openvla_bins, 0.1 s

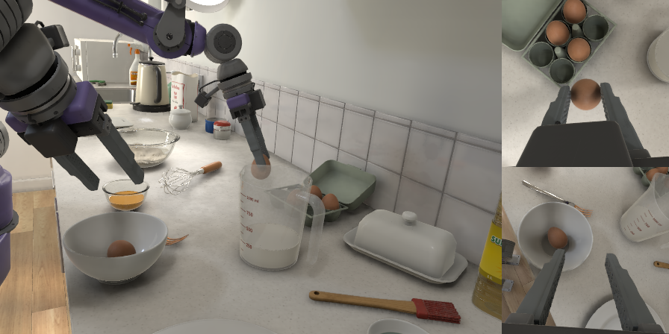R -171 12 497, 19 56 80, 98 -14 -13, 49. L 24 -20 828, 33 91 23, -20 31 -93, 36. Camera 359, 6 -95 -31

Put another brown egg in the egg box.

120 136 137 116 123 121 156 137 130 137 127 127 127 108
